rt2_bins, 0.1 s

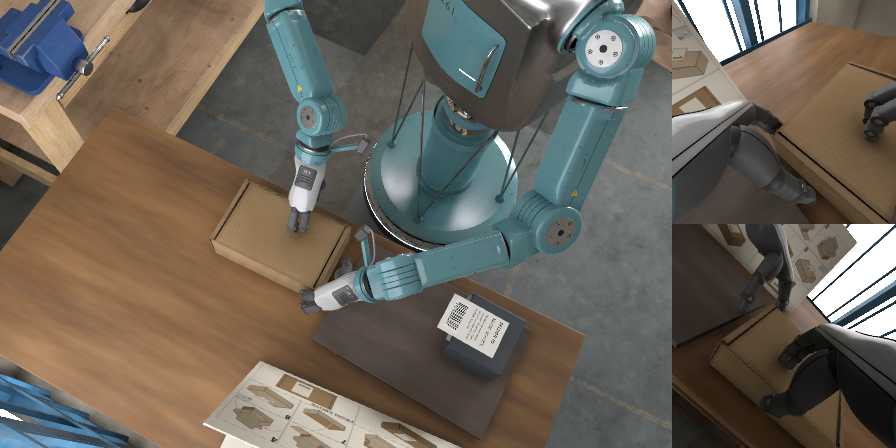R 534 60 87, -1 0 -100, 85 53 -1, 53, tips 15 13 124, 21 82 125, 4 81 125. L 585 190 65, -19 -52 -83, -97 -3 23, 89, tips 15 5 124, 21 -98 125, 5 -99 125. Base. Camera 820 482 1252, -25 -29 -92, -81 59 3

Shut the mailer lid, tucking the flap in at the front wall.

0 128 128 128 128 128 127 112 128 128 128 128 128 128 128 128 128 128 128 128 128 128 128 20 128 128 128 128 128 128 128 128 128 128 128 128
